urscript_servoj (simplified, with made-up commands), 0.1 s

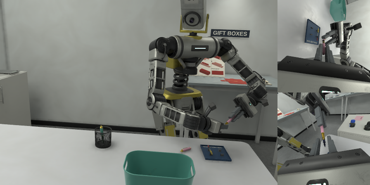R joints 17 13 -5 77 -91 96 -88, 420 -81 117, -12 96 -26, 99 12 0, 24. L joints 34 34 -55 102 -94 46 -163, 415 -19 144, 10 -86 -50, -39 -50 78, 10. Torso joints 421. Base. Camera 1198 -893 528, -87 42 -25, 43 90 3
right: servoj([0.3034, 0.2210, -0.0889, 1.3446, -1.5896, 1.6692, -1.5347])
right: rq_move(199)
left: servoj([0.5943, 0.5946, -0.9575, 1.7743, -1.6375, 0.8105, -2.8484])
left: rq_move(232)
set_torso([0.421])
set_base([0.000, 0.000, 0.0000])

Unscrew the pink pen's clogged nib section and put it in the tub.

right: servoj([0.2964, 0.2208, -0.0857, 1.3539, -1.5909, 1.6622, -1.5301])
right: rq_move(255)
left: rq_move(255)
set_base([0.000, 0.000, -0.0001])
